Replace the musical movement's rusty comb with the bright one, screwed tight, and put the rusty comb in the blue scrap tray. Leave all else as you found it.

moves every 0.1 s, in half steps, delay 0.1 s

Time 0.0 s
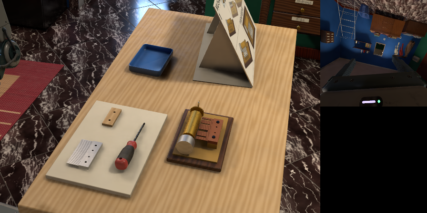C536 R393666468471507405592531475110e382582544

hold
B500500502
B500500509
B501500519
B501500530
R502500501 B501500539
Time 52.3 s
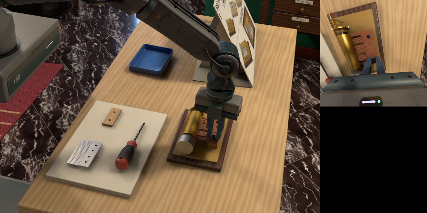C536 R545712513500600500589500455013e469609518

R500498500499620502500
R500500500498620499500
R500500500498620499500
R500500500500620500500
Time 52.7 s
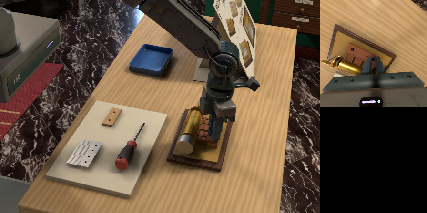C536 R545712513500600500521500402013e472607525

R500500500500620500500
R500500500500620500500e509496524
R500498500499620502500
R500500500499620502500
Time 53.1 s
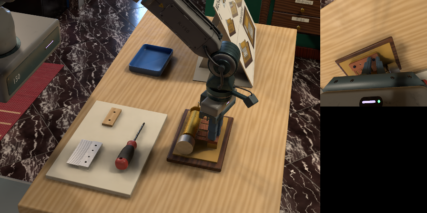C536 R545712513500600500437500422013e474606531

R500502500498620499500
R500500500498620499500
R500498500498620499500
R500500500500620500500
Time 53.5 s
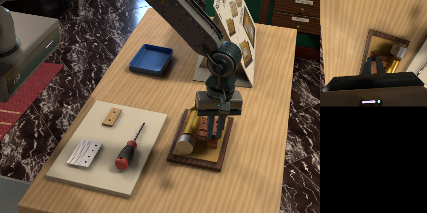C536 R545712513500600500400500500013e476606538

R500500500500620500500
R500500500497620501500
R500500500497620501500
R499500502498620499500
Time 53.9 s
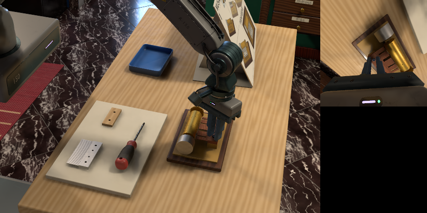C536 R545712513500600500438500578013e478607545

R498500499498620499500
R500500500500620500500
R502500501500612500500
R500500500498572499500
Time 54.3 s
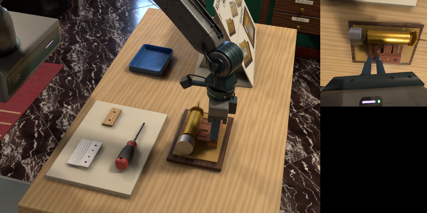C536 R545712514500600500521500598013e480609552

hold
R500498500500504500500
hold
hold
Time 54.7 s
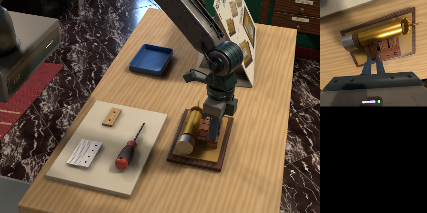C536 R545712514500600500542500591013e481610554

R498500499500498500494
hold
R500500500500500500500
R500500500500500500497
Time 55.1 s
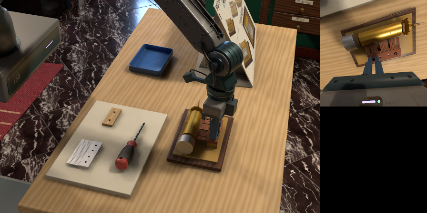C536 R545712513500600500541500591008e481610554

hold
hold
R500500500500492500500
R500500500500450500500
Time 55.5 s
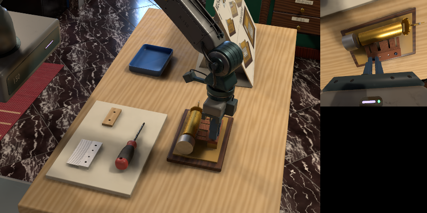C536 R545712513500600500541500591008e481610554

R500500500502406501500
R500500500502384501500
R500500500502380501500
R500500500500380500500e490486463
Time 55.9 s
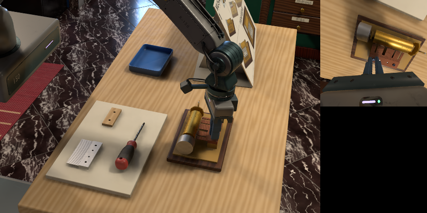C536 R545712513500600500474500597008e480609550

R500500500503380499500
R500502500503380499500
R500502500502380501500
R500502500502380501500
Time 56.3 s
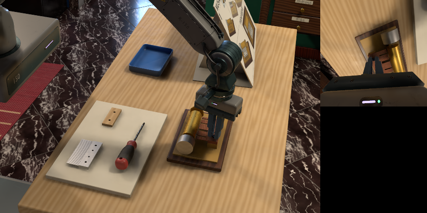C536 R545712513500600500408500540008e477606543

R500502500502380501500
R500502500503380499500
R500502500502380501500
R500502500502380501500
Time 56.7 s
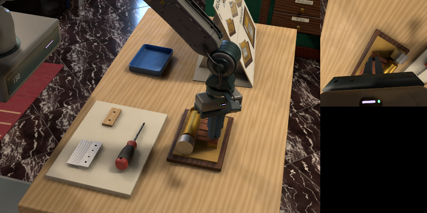C536 R545712513500600500411500454008e475605536

R500502500502380501500
R500502500503380499500
R500502500503380499500
R500502500502380501500
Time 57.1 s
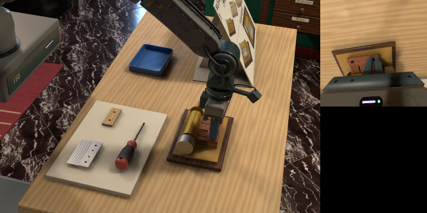C536 R545712513500600500480500402008e473606529

R500502500500380500500
R500502500501380498500
R500502500502380501500
R500502500502380501500
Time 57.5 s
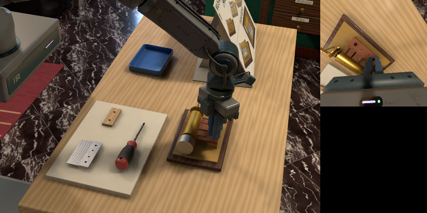C536 R545712513500600500564500423008e471607523

R500502500502380501500
R500502500503380499500
R500502500503380499500
R500502500500378500500e488520469
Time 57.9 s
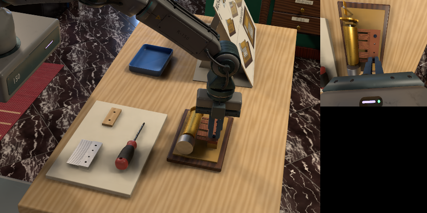C536 R545712513500600500600500501008e469610517

R500500500500378500500
R500500500503380499500
R500500500503380499500
R500500500500380500500
